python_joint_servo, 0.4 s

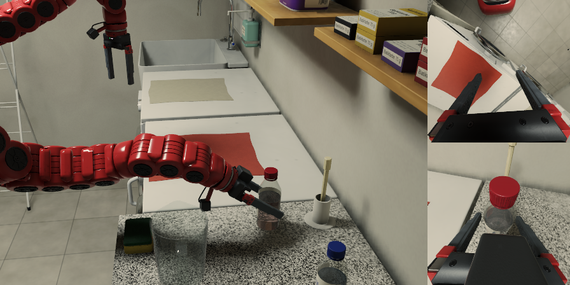R joints 73 9 -27 20 -27 -21 -28, 599 -629 66, 62 -50 -60, -63 -78 0, 80. L joints 7 35 -17 4 9 -40 31, 666 -27 249, 0 0 -100, 0 100 0, 80. Torso joints 715. Camera -188 -1060 688, 70 55 -46, 61 -79 0
right.servo_j([1.275, 0.149, -0.466, 0.352, -0.466, -0.361, -0.494])
right.gripper.move(0.080)
left.servo_j([0.120, 0.610, -0.295, 0.073, 0.162, -0.691, 0.532])
left.gripper.move(0.080)
torso.move(0.715)

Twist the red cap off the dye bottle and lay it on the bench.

right.servo_j([1.305, 0.158, -0.457, 0.327, -0.442, -0.341, -0.466])
left.servo_j([0.119, 0.610, -0.294, 0.072, 0.163, -0.691, 0.532])
